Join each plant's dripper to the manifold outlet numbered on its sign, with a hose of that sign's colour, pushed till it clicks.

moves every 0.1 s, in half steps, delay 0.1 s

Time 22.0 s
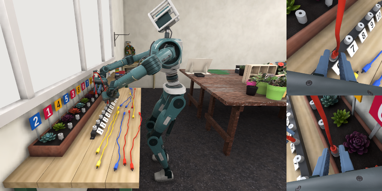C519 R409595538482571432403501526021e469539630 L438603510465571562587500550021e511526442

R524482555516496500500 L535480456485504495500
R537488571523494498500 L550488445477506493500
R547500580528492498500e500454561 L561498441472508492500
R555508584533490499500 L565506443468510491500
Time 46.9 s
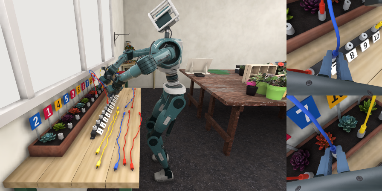C519 R410589561439571535548499588011e468526609 L437597526451572550572501570011e505526445

hold
R500500500
L498500499
R498506499 L498504499
R498510499 L498510499
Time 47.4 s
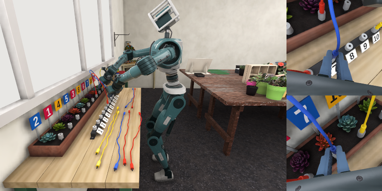C519 R410590561439571535550500587011e468526608 L437598527451571550571500570011e505527445

R498514499 L500516497
R498516499 L500518497
R500518500e502504494 L500518497498498499500
R500520500500500497500 L500520497497498497500
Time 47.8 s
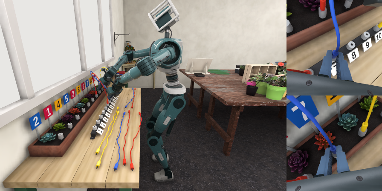C519 R409593561439571535550500587011e469528607 L437601526451571550571500570011e505528446

R500524500498500496500 L501524496497500495500
R500534500498500493500 L501536493495500493500
R499536502498500490500 L501540490494498492500
R499542502 L502546489492496491500
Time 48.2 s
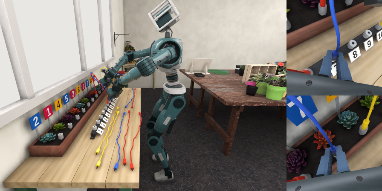C519 R409595561439571535550500587011e469529606 L437603527451571550571500570011e503529447

R499538502 L502542489492498491500
hold
R499528502 L501534490494498492500
R500520500498500496500 L501520493498498496500
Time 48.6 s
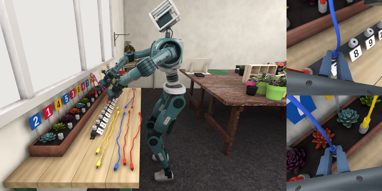C519 R409596561439571535550500587011e470530605 L437605526451572549571500570011e503530447

R500510500500500500500 L500508497500498500500
R500500500500500503500 L498498499502500501500
R500498500 L497496500502500501500
hold
